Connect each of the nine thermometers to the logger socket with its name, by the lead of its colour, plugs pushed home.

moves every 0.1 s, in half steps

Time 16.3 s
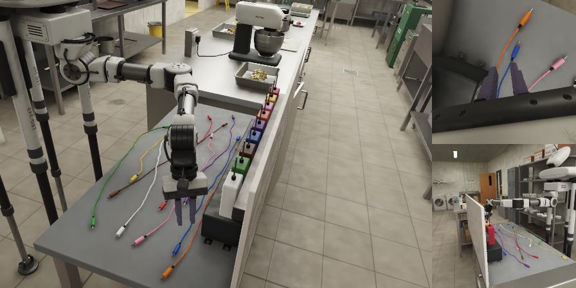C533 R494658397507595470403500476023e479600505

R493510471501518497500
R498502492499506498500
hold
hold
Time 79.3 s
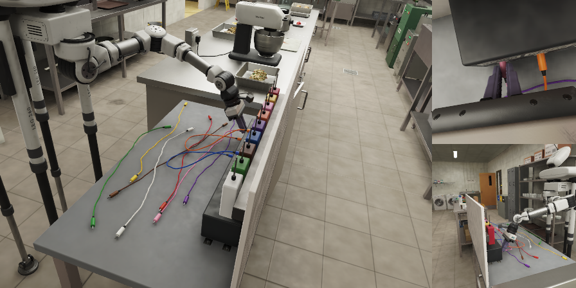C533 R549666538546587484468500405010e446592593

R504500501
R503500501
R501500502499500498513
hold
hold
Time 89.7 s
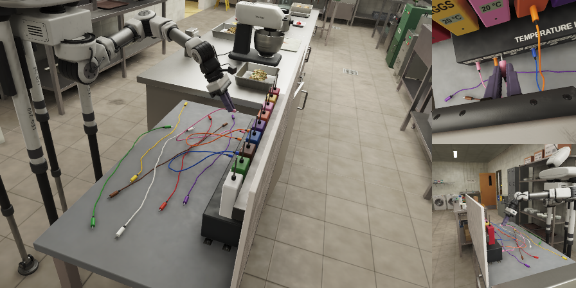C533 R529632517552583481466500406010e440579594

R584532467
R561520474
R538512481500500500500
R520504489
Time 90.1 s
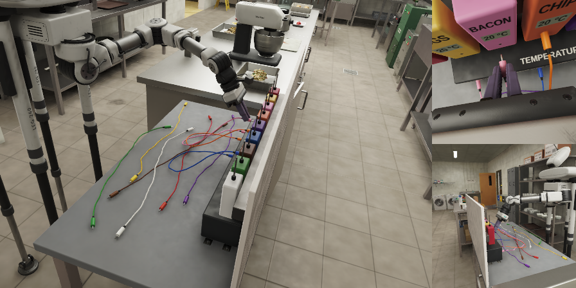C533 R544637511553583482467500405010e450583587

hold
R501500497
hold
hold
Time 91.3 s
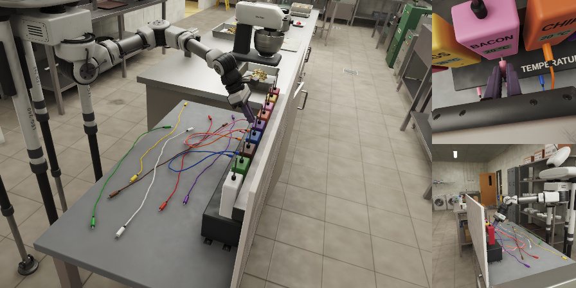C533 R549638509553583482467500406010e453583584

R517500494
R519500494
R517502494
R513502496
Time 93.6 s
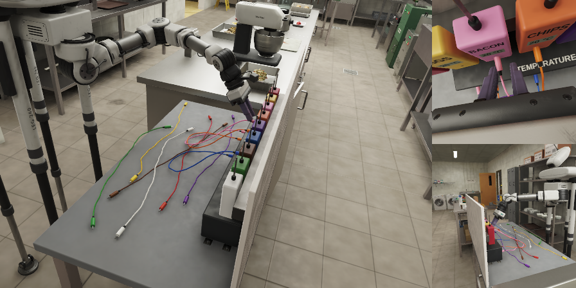C533 R546632506552583480464500407023e453581584

R439470440502532506500
R439476434502538506500
R441486427502540506500
R441492427504540505500
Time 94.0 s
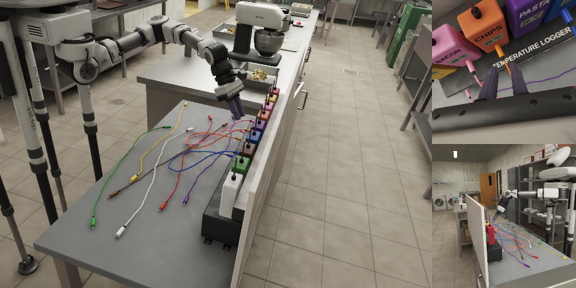C533 R534627493543585470442500418023e453579583

R440498425504540505500
R441504427504538505500
R442510426504538505500
R445514427504540505500
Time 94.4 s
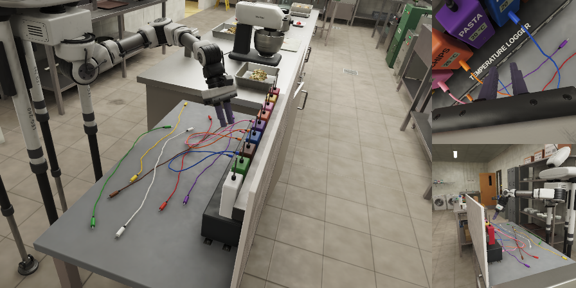C533 R523627480533587463425500434023e457580579

R443520428504540505500
R444526430505540503500
R446534431505538503500
R449540432505538503500
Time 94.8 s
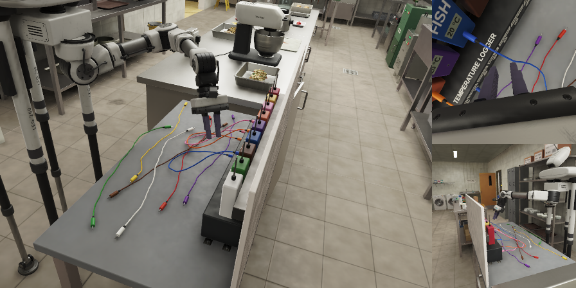C533 R510633464518589459408500460023e463584572

R452548436505538503500
R454554441505540503500
R457560446505540503500
R461568452504538501500
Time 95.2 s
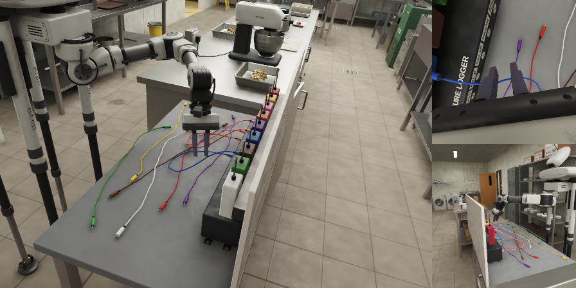C533 R501643452505591459401500487023e470590563

R467574458506538500500
R472580467506538500500
R480580477504534501500
R487574485502526499500
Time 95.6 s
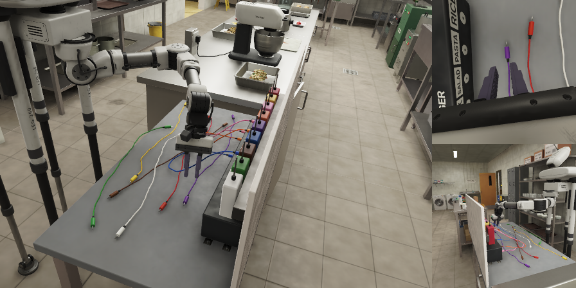C533 R495659445495592462401500512023e474599555

R493556492502516499500
R497538497
R500518500
hold
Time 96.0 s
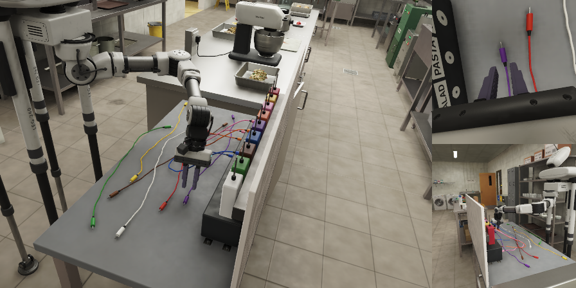C533 R494667444493593463402500520023e475603553

hold
hold
R498502492494500502500
R497506484490502501500
R495514478484502503500
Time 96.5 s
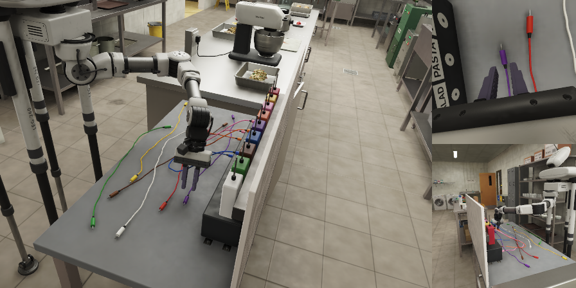C533 R494668443492591460402500520023e475605554

R495518477482502504500
R496524480484502503500
R498528486
R498526492496500501500
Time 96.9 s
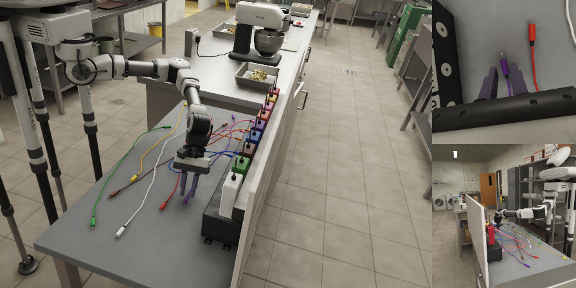C533 R493672439490587452402500521023e474612555

R498518494
hold
hold
R500500500
R500500500500500500477
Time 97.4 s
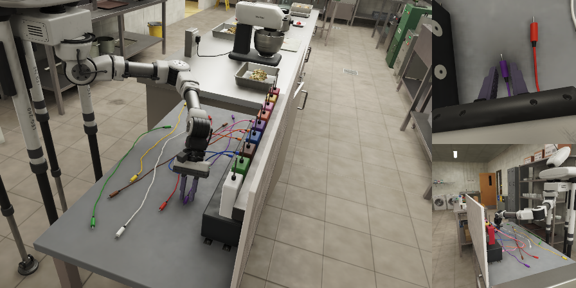C533 R493675438489587451402500521023e474614554

hold
hold
hold
hold
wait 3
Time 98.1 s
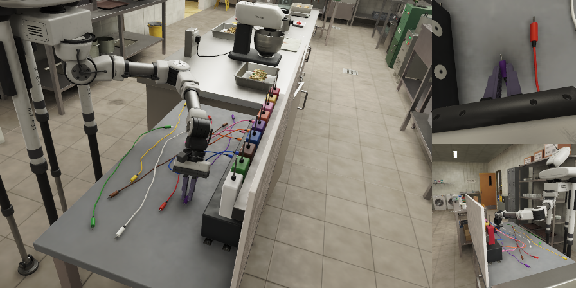C533 R493675438489587451402500521010e474614554

R500492500500498500500
R500484500500494500500
R502476499500484500500
R502476499500474500500
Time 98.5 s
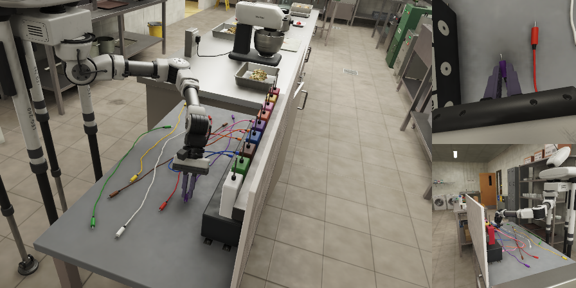C533 R493672438493587451401500514010e474612555

R504474499500464500500
R504472499499460498500
R503472497499458498500
R503472497500458500500
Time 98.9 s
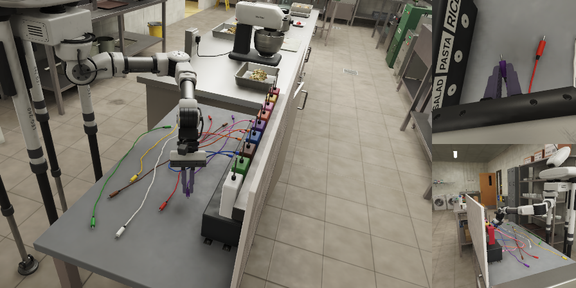C533 R493666438507587450401500486010e474605556

R505474496500458500500
R506474498500458500500
R507474496500456500500
R508474493500456500500
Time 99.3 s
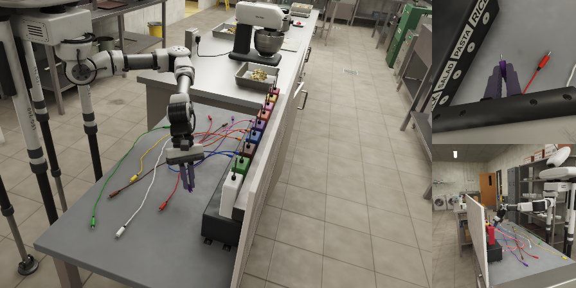C533 R495661437521587455409500458010e475600554

R513482489499458498500
R515494489499460498500
R516508491500458500500
R517516493500458500500
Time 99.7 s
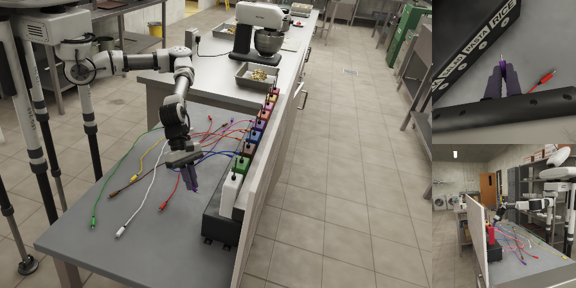C533 R497660435532587461423500437010e477598548

R517522493500458500500
R517522493500458500500
R517520494500456500500
R518518496499458498500
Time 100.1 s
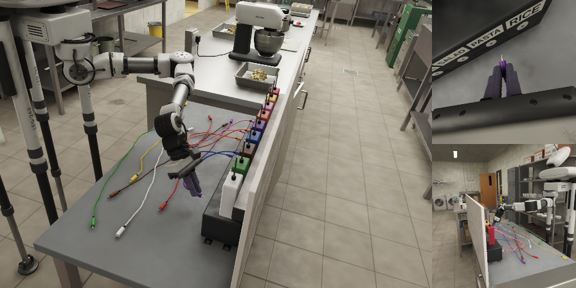C533 R501665434542587474448500415010e479600540

R518516496499462498500
R517512494500468500500
R517508494500476500500
R515504495500486500500
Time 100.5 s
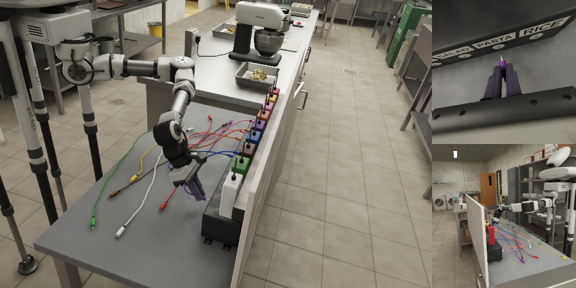C533 R504667433547587483466500406010e480603533

hold
hold
hold
R504502501501500502500
R508502499502500506500
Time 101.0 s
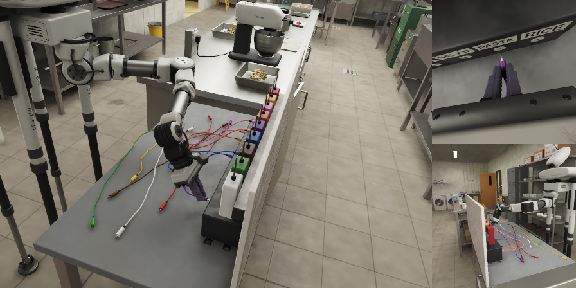C533 R505667433547587483467500406010e480603532

R510502497
R508500498
R508500498
R508500498
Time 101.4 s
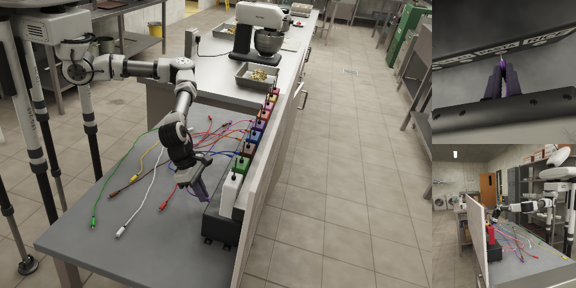C533 R507667432545588484467500406010e480603532

R510500497
R510500497
hold
hold
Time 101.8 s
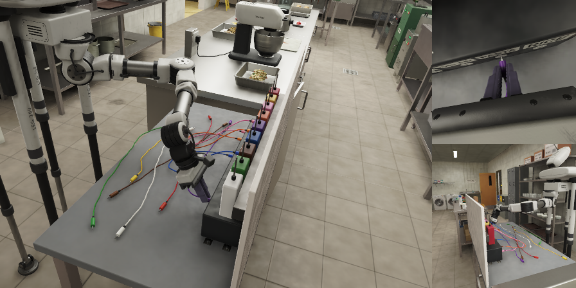C533 R508667432545588484467500406010e480603531

hold
R510502499
R516502497
R520502496
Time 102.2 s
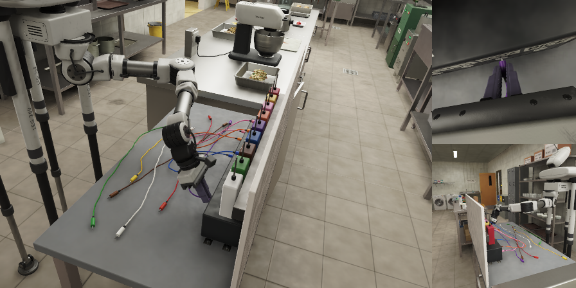C533 R509667431544588484467500406010e480603531

R520502496
hold
R514502498
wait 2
R506502500
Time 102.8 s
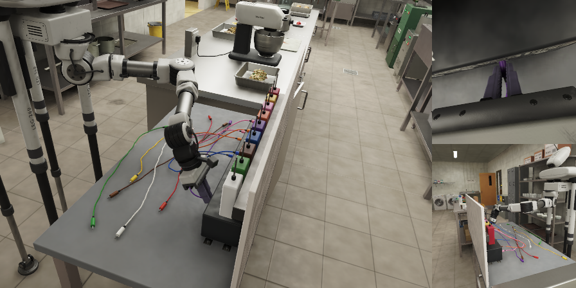C533 R510667431544588484467500406010e481603530

R503502501
R501502502
R501502502499500498513
hold
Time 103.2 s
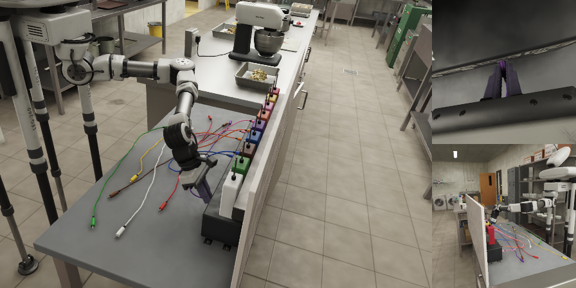C533 R510667431545588483467499406013e481603531

hold
hold
R498498501
R494492502
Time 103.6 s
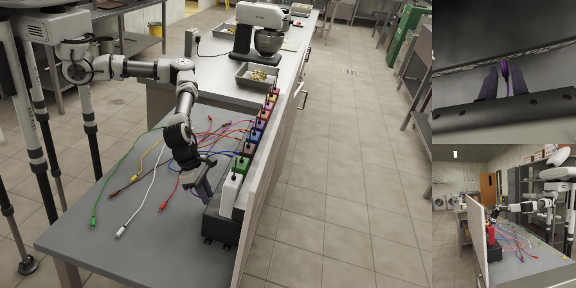C533 R510667431545588484467500406023e480603531

R492486502500502500500
R488482502500510500500
R486480502500520500500
R484478503500530500500
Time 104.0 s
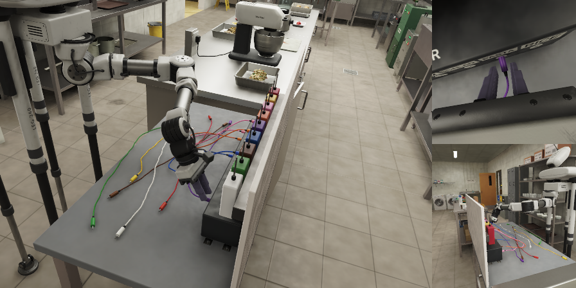C533 R508664432544588480458500409023e480602533

R482480504500534500500
R480484504500538500500
R476488504500540500500
R474490504500540500500
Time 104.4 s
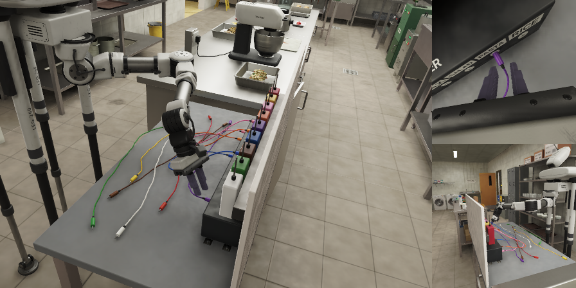C533 R503660432537587469436500423023e479600541

R470492505500540500500
R470496505500540500500
R470498505500540500500
R470500505501540502500
